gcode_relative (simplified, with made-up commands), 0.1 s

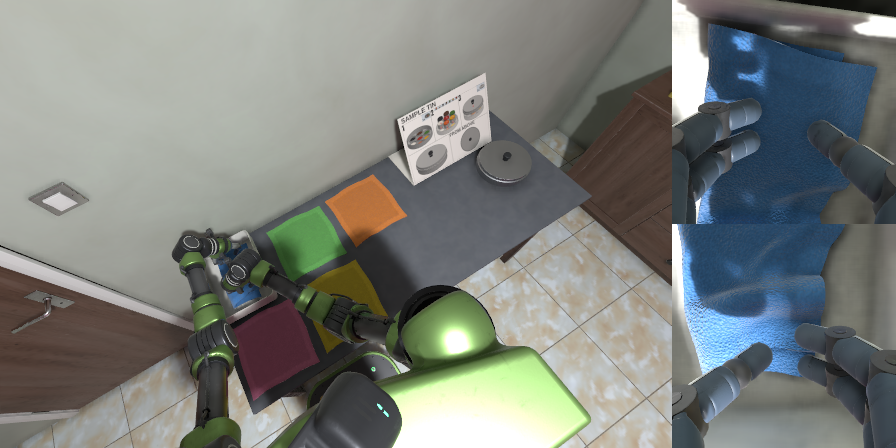R 597 135 854, 20 0 -98, 0 -100 0, 15, tips 0 -16 146, 12 16 147, -12 16 147. L 746 144 840, 16 1 -99, 0 -100 -1, 30, tips 0 24 145, 12 -23 147, -12 -23 147. Base. Camera 72 -84 1980, 44 -15 -89, -50 -86 -10

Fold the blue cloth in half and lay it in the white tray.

T1 G91 G1 X0.6 Y0.7 Z-5.0 A0.0 B0.0 C0.0 S15.1
T2 G91 G1 X0.9 Y-0.2 Z-2.7 A0.0 B0.0 C0.0 S29.9
